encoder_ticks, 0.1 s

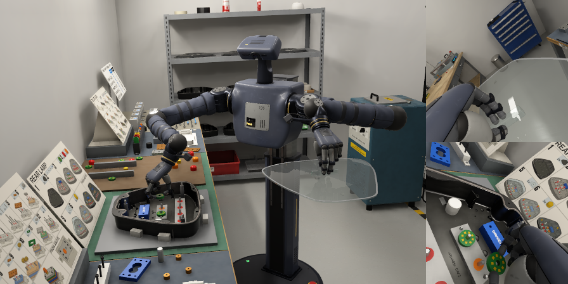R joints 78 32 -87 95 43 -82 85, 614 -134 65, 0 0 -100, 95 -31 0, 17, tips 18 25 107, 17 68 108, 6 45 63, -11 42 56, -22 42 51. L joints 62 90 -48 133 52 -98 82, 429 446 234, 13 14 -98, -68 -71 -19, 7, tips 16 -36 124, 24 -58 125, 7 -57 126, -10 -43 56, -22 -42 51. Torso joints 702. Base. Camera 1667 956 734, -76 -59 -29, -60 80 -4
2933,2413,1054,3133,2532,1110,3012,17,18,25,107,17,68,108,6,45,63,-11,42,56,-22,42,51,2759,3068,1505,3564,2636,937,2983,7,16,-36,124,24,-58,125,7,-57,126,-10,-43,56,-22,-42,51,702,0,0,2048

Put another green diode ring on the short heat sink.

2926,2403,1051,3122,2525,1114,3016,2,18,32,104,19,59,104,6,45,63,-10,42,56,-21,41,51,2760,3067,1506,3565,2637,934,2983,0,17,-54,117,22,-49,121,6,-47,121,-10,-43,55,-21,-41,52,702,0,0,2048
